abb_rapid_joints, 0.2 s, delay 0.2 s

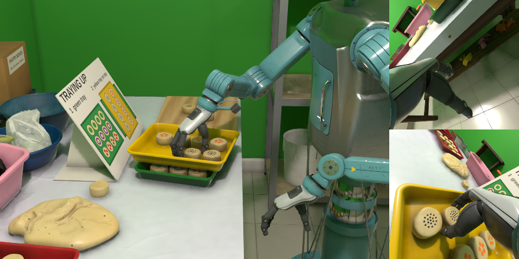R joints 52 3 -56 88 18 -78 33, 526 58 843, 0 0 -100, 89 45 0, 62, tips 15 8 125, 21 85 125, 4 86 125. L joints -31 28 -14 129 -9 -52 36, 275 240 695, 0 0 -100, -100 0 0, 96, tips 15 12 123, 21 -106 124, 4 -106 125. Torso joints 277. Base. Camera 560 1309 1449, -3 -92 -39, -100 4 -1
T_ROB_R: MoveAbsJ [52.1,2.6,-56.2,88.1,18.3,-78.2,33.3], vmax, fine, tool0;
T_ROB_R: g_MoveTo 62.2;
T_ROB_R: Set_thumb [15.1,8.3,124.6];
T_ROB_R: Set_index [21.4,85.4,125.4];
T_ROB_R: Set_middle [3.9,85.7,125.3];
T_ROB_L: MoveAbsJ [-30.5,28.0,-13.7,129.2,-8.9,-51.8,35.8], vmax, fine, tool0;
T_ROB_L: g_MoveTo 96.0;
T_ROB_L: Set_thumb [15.2,12.0,123.1];
T_ROB_L: Set_index [21.2,-105.6,124.2];
T_ROB_L: Set_middle [4.1,-106.2,125.3];
Set_torso [277.1];
Set_base [0.0,0.0,0.0];

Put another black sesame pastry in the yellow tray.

T_ROB_R: MoveAbsJ [53.3,2.6,-55.9,89.3,19.2,-80.1,33.5], vmax, fine, tool0;
T_ROB_R: g_MoveTo 64.5;
T_ROB_R: Set_thumb [15.2,7.0,124.6];
T_ROB_R: Set_index [21.3,86.4,125.3];
T_ROB_R: Set_middle [3.9,86.7,125.0];
Set_base [0.2,0.0,0.0];
